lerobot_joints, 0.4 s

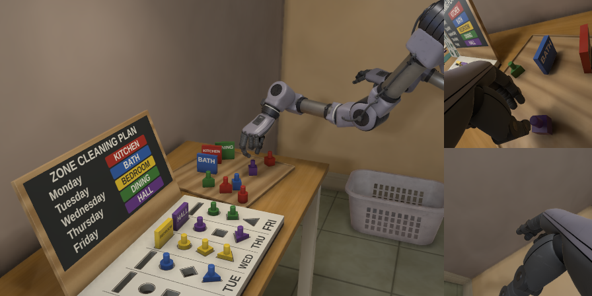R joints -13 18 128 155 49 -160, 482 -303 211, 52 -44 -73, 82 1 57, 96, tips 15 -12 123, 26 105 124, 5 106 125, -16 106 122, -40 102 103. L joints 29 -8 60 -44 -83 82, 584 299 94, 0 1 -100, -26 -97 0, 25, tips 15 -27 124, 22 -67 125, 5 -67 125, -11 -40 66, -27 -38 59. Torso joints 569. Base. Camera -393 1502 745, 63 -68 -38, -73 -68 0
{"right_j1.pos": -13.4, "right_j2.pos": 18.4, "right_j3.pos": 128.3, "right_j4.pos": 154.9, "right_j5.pos": 49.2, "right_j6.pos": -160.4, "right_grip.pos": 100, "right_thumb_x.pos": 15.0, "right_thumb_y.pos": -12.1, "right_thumb_z.pos": 123.1, "right_index_x.pos": 25.9, "right_index_y.pos": 105.4, "right_index_z.pos": 124.4, "right_middle_x.pos": 5.0, "right_middle_y.pos": 106.3, "right_middle_z.pos": 125.3, "right_ring_x.pos": -16.1, "right_ring_y.pos": 106.2, "right_ring_z.pos": 121.7, "right_little_x.pos": -39.7, "right_little_y.pos": 102.0, "right_little_z.pos": 103.2, "left_j1.pos": 28.9, "left_j2.pos": -7.9, "left_j3.pos": 59.7, "left_j4.pos": -43.8, "left_j5.pos": -82.6, "left_j6.pos": 81.7, "left_grip.pos": 26, "left_thumb_x.pos": 14.5, "left_thumb_y.pos": -26.5, "left_thumb_z.pos": 123.8, "left_index_x.pos": 22.3, "left_index_y.pos": -66.9, "left_index_z.pos": 125.0, "left_middle_x.pos": 5.0, "left_middle_y.pos": -67.0, "left_middle_z.pos": 125.1, "left_ring_x.pos": -11.3, "left_ring_y.pos": -40.1, "left_ring_z.pos": 65.7, "left_little_x.pos": -27.0, "left_little_y.pos": -37.5, "left_little_z.pos": 59.3, "t1.pos": 568.9, "forward.pos": 0.0, "left.pos": 0.0, "turn_left.pos": 0.0}

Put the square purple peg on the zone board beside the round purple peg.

{"right_j1.pos": -13.4, "right_j2.pos": 18.5, "right_j3.pos": 128.3, "right_j4.pos": 155.0, "right_j5.pos": 49.3, "right_j6.pos": -160.3, "right_grip.pos": 100, "right_thumb_x.pos": 15.0, "right_thumb_y.pos": -12.0, "right_thumb_z.pos": 123.1, "right_index_x.pos": 25.9, "right_index_y.pos": 105.4, "right_index_z.pos": 124.4, "right_middle_x.pos": 5.0, "right_middle_y.pos": 106.3, "right_middle_z.pos": 125.3, "right_ring_x.pos": -16.1, "right_ring_y.pos": 106.2, "right_ring_z.pos": 121.8, "right_little_x.pos": -39.7, "right_little_y.pos": 102.0, "right_little_z.pos": 103.2, "left_j1.pos": 29.5, "left_j2.pos": -8.6, "left_j3.pos": 57.9, "left_j4.pos": -44.4, "left_j5.pos": -81.9, "left_j6.pos": 83.0, "left_grip.pos": 26, "left_thumb_x.pos": 14.7, "left_thumb_y.pos": -26.6, "left_thumb_z.pos": 123.6, "left_index_x.pos": 22.7, "left_index_y.pos": -66.9, "left_index_z.pos": 124.9, "left_middle_x.pos": 5.0, "left_middle_y.pos": -67.0, "left_middle_z.pos": 125.1, "left_ring_x.pos": -11.5, "left_ring_y.pos": -39.9, "left_ring_z.pos": 65.4, "left_little_x.pos": -27.4, "left_little_y.pos": -38.1, "left_little_z.pos": 59.5, "t1.pos": 568.9, "forward.pos": 0.1, "left.pos": 0.1, "turn_left.pos": 0.0}
